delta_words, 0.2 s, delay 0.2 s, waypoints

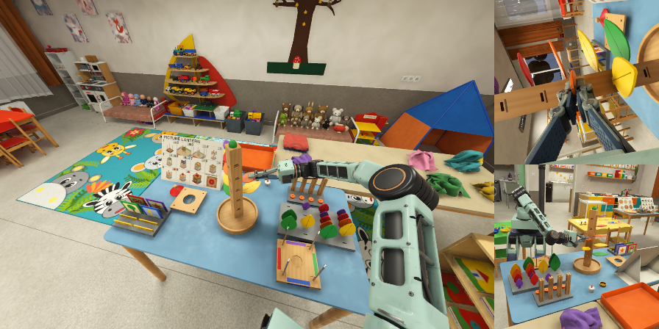R 25 526 541, -98 19 2, 19 98 10, 3. Base. Camera 794, 0 64 77, 100 0 0

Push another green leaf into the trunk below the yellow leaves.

R left 2 down 1 tipaway 0 open 17 B500501500
